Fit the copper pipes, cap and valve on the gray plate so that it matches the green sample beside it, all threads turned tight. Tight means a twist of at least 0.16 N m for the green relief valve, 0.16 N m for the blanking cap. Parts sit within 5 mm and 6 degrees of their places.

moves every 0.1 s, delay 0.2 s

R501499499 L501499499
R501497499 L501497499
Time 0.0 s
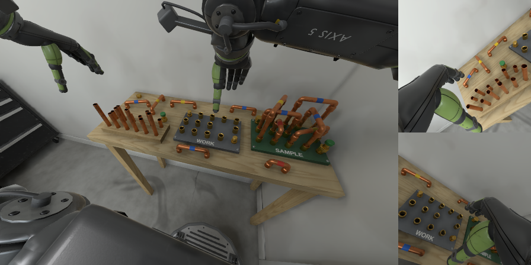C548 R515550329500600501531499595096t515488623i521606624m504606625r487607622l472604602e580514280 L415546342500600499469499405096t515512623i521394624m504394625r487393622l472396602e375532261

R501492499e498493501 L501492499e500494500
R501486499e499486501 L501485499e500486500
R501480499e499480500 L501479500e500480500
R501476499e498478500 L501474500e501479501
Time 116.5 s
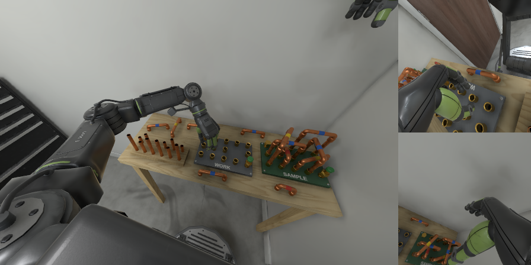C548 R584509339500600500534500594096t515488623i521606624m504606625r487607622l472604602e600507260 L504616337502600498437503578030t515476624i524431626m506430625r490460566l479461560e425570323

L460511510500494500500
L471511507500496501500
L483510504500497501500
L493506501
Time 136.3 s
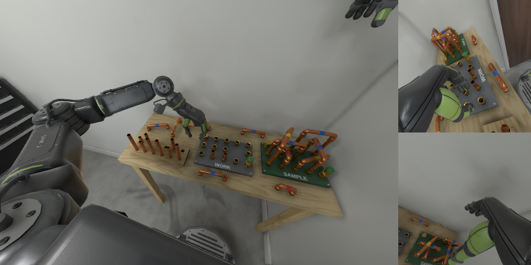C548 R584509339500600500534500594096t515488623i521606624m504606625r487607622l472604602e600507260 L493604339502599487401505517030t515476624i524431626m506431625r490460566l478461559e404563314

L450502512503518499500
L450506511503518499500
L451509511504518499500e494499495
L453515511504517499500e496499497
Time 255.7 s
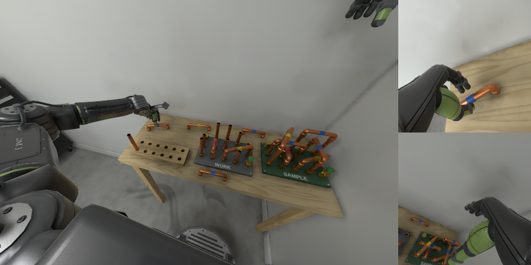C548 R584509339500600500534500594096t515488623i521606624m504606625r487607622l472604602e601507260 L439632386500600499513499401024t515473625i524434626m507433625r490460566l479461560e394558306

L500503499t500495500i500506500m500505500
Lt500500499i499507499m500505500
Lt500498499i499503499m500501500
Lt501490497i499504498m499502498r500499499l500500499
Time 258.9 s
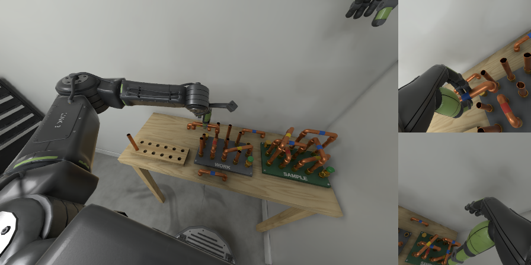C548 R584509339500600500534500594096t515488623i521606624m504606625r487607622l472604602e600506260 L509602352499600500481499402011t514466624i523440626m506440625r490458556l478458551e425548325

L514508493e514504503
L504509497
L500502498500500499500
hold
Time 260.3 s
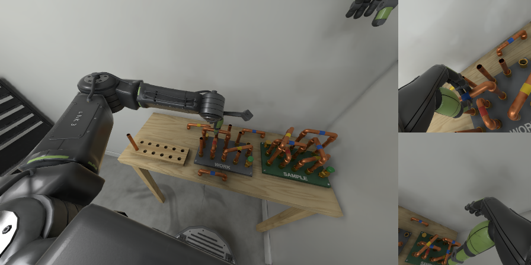C548 R584509339500600500534500594096t515488623i521606624m504606625r487607622l472604602e600506260 L518606348500600500476500403011t514466624i523440626m506440625r490458556l478458551e435549328

L500502498501499500500
L499503499
L499504499t501484494m500508496r500499499
L499504499
L500503499
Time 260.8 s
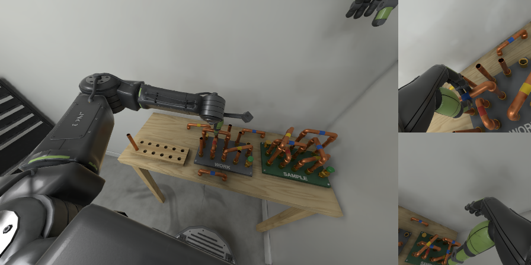C548 R584509339500600500534500594096t515488623i521606624m504606625r487607622l472604602e600506260 L518607348500600500477500403011t514466624i523440626m506440625r490458556l478458551e436549328

L500503499
L499504499
L499504499
L499504499
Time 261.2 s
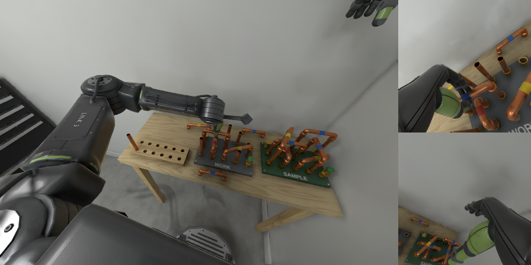C548 R584509339500600500534500594096t515488623i521606624m504606625r487607622l472604602e600506260 L518609348500600500477500403011t514467624i523441625m506440625r490457556l478458551e436551328

L500503499
L500503499
hold
hold
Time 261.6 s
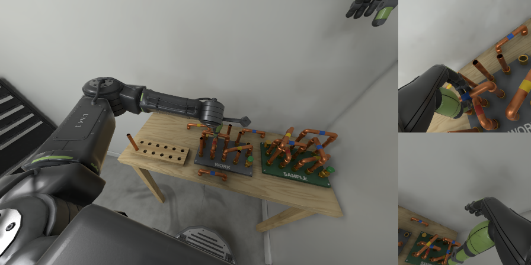C548 R584509339500600500534500594096t515488623i521606624m504606625r487607622l472604602e600506260 L518611348500600500477500403011t514467624i523441625m506440625r490457556l478458551e436552328

L499499499
hold
hold
L500499499
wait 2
Lt501490497i499505498m500505498
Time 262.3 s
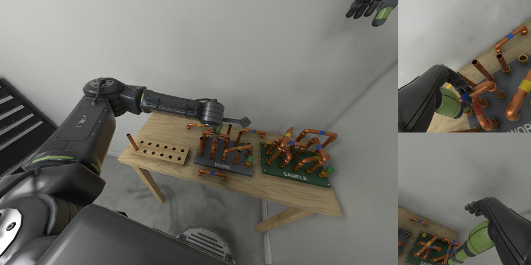C548 R584509339500600500534500594096t515488623i521606624m504606625r487607622l472604602e600506260 L518612348500600500477500403011t514466624i523441625m506440624r490457556l478458551e436552328

Lt500498500i500501500m500501500
Lt500502500i500498500m500498500
L499497499t500503500i500496500m500496500
L499488499t500507500i500491500m500492500r500501501l500501501
L499478497t501507500i500492500m500493500r500501502l501502503
L498476490498500501500r500501505l501502505
L498481483494500501500r500501504
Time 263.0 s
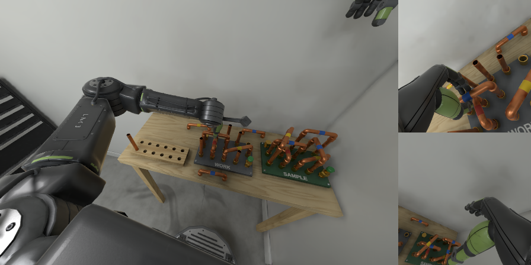C548 R584509339500600500534500594096t515488623i521606624m504606625r487607622l472604602e600506260 L518608347500600500477500403024t514472624i523434626m506433625r490458556l478459552e435550328

L497493472489499502500r500501506
L495506463485499504500r500501505l500500502
L495517459484500504500r500501504e506506501
L495524459484500504500l500500502e506509501
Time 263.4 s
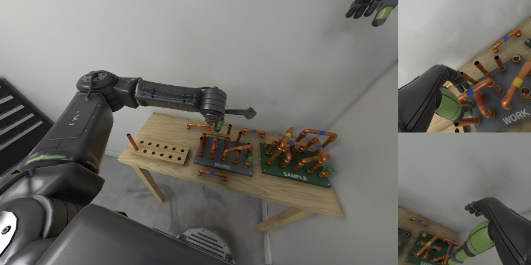C548 R584509339500600500534500594096t515488623i521606624m504606625r487607622l472604602e600506260 L517603340498600492478491403030t515476624i523430625m506431625r490459561l479461556e436548328

L495531462485499504500r500500501
L496535467487499503500l500500502
L497537478491500502500
L498536489496500501500
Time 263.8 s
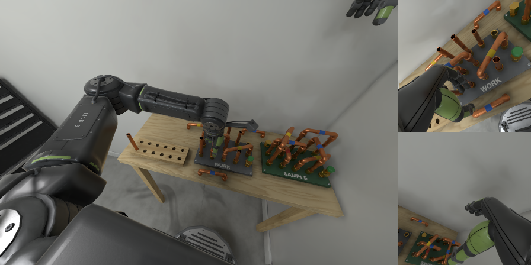C548 R584508339500600500534500594096t515488623i521606624m504606625r487607622l472604602e600506260 L515612322492595468480468408030t515476624i523430625m506431625r490460565l478461558e438552328

L499529495m500500501
L500519498
L500509499
L499502500
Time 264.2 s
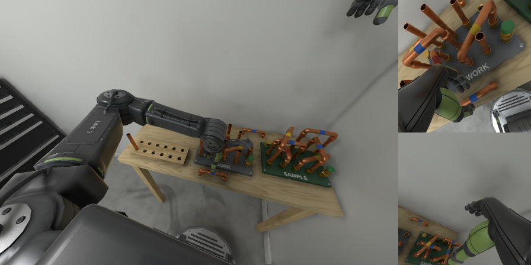C548 R584508339500600500534500594096t515488623i521606624m504606625r487607622l472604602e600506260 L514627315491591460481459411030t515476624i523430625m506431625r490460566l478461559e439562328

L499499500
hold
hold
L499505497499500500500t500495500i500505500m500506500
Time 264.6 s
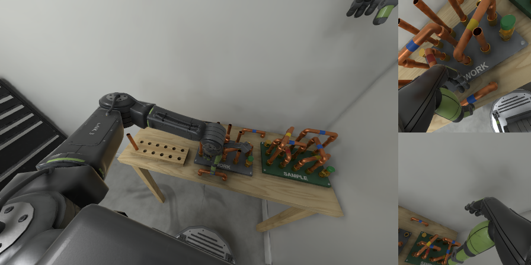C548 R584508339500600500534500594096t515488623i521606624m504606625r487607622l472604602e600506260 L514630315491591461481460411030t515476624i523430625m506431626r490460566l478461559e439563328

L499510495
L499511494i500505500m500506499
L499508495500500499500t500496500i500505500m500506500
Lt500496500i500505500m500505500
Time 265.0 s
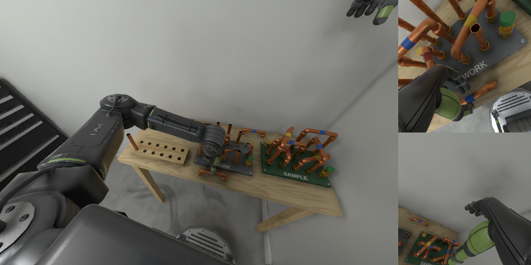C548 R584508339500600500534500594096t515488623i521606624m504606625r487607622l472604602e600506260 L514632314491591460481459411023t515472624i523434626m506435626r490460566l478461559e439565328

L499500499t500496500i500506500m500505500
Lt500501500i500506500m500501500
Li500504500
Lt501492498i500503499m500504498
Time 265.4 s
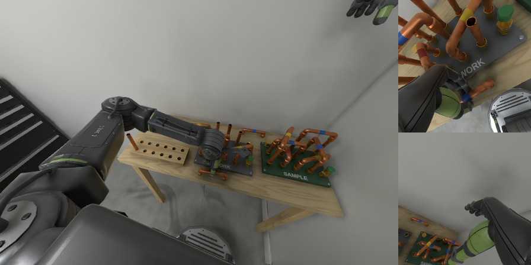C548 R584508339500600500534500594096t515488623i521606624m504606625r487607622l472604602e600506260 L514635313491591460480459411014t515470625i524441626m506441626r490460566l478461559e439566327

Lt501484496i499504498m499507497r500500497l501500497
Lt502480494i498506497m499509496
Li498507497r500500497
Li499509497m500509496r500500497l501499498
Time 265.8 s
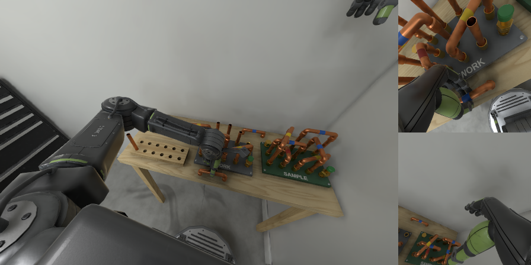C548 R584508339500600500534500594096t515488623i521606624m504606625r487607622l472604602e600506260 L514635313491591460481459411012t515469624i524442626m506442625r490460564l479461558e439566327

Ll501499498
Lr500500497l500500498
Lr500500497l500500498
L500497499
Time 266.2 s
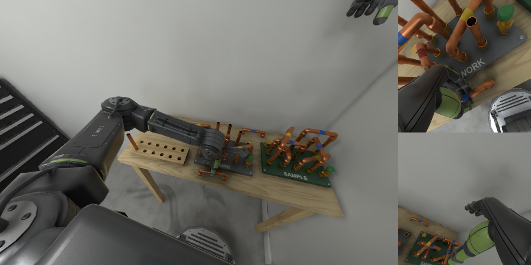C548 R584508339500600500534500594096t515488623i521606624m504606625r487607622l472604602e600506260 L514635313491591460481459411011t515468624i524442626m506442625r491460561l479460555e439566327

L500487499500501500500r499499498l500499498e501491501
L501474500500502500500e502483502
L505462503500507500500e502477503
L509456505500513500500r500499499l500499499
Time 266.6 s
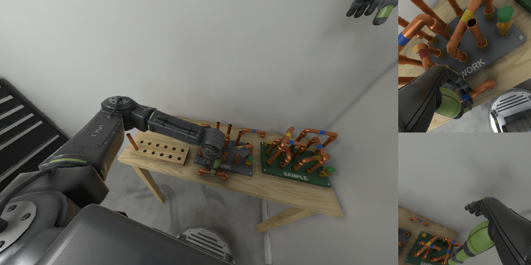C548 R584509339500600500534500594096t515488623i521606624m504606625r487607622l472604602e600506260 L514633313491591460480459411011t515468624i524442626m507442625r490460558l479460553e439565327

L511458508500516500500
L512465509500517500500
L513471509500518500500r500499499l500500499
L513474509500518500500
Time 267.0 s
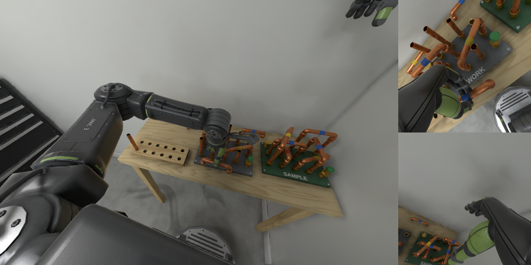C548 R584509339500600500534500594096t515488623i521606624m504606625r487607622l472604602e600506260 L518614317483591462463459417011t515468624i524442626m507442625r490458557l478458552e441553329

L513478509500518500500
L513480509500518500500
L513482509500518500500
L512484509500518499500
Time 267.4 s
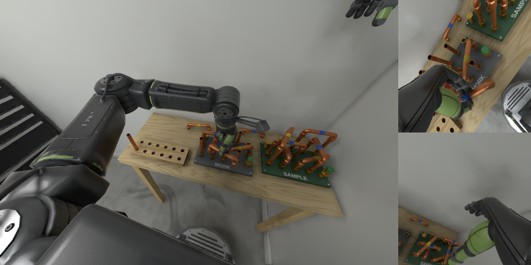C548 R584509339500600500534500594096t515488623i521606624m504606625r487607622l472604602e600506260 L523605321475591467444458428011t515468624i524442626m507442625r490458556l478458551e444550329

L512486509500518499500
L512486509500517500500e514492499
L512488509500517500500
L512489508500518500500
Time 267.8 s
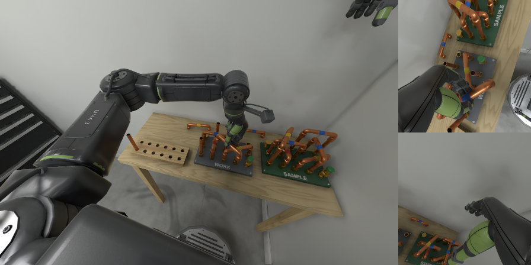C548 R584509339500600500534500594096t515488623i521606624m504606625r487607622l472604602e600506260 L529597326466591476425458449011t515468624i524442626m507442625r490458556l478458551e451546329

L512490508500518500500
L511493509501518500500
L511495509501518499500
L511496508500518499500
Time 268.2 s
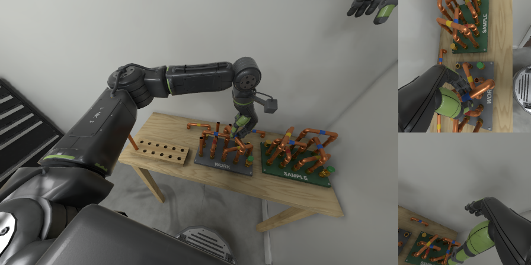C548 R584508339500600500534500594096t515488623i521606624m504606625r487607622l472604602e599506260 L535593331461591485414458471011t515468624i524442626m507442625r490458556l478458551e458545328

L511497508500518500500
L512500508500518500500
L512504508500518500500
L510510508500517500500
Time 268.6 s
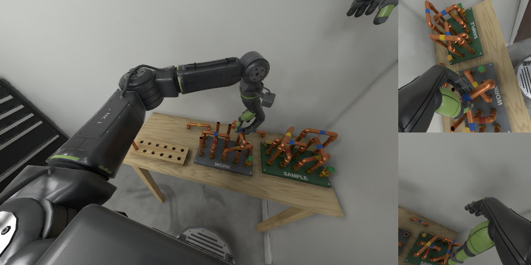C548 R584508339500600500534500594096t515488623i521606624m504606625r487607622l472604602e599506260 L539592335459591495409459493011t515468624i524442626m507442625r490458556l478458551e463546327

L508518507501515500500
L507523506501513499500
L504522503500508499500e508511499
L500518501500503500500e504507499
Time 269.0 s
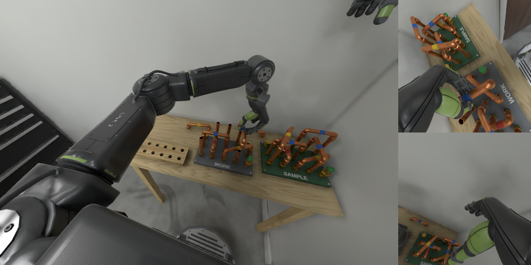C548 R584508339500600500534500594096t515488623i521606624m504606625r487607622l472604602e599506260 L544597339459591506410458516011t515468624i524442626m507442625r490458556l478458551e470550326

L499509500
L499502499
hold
hold
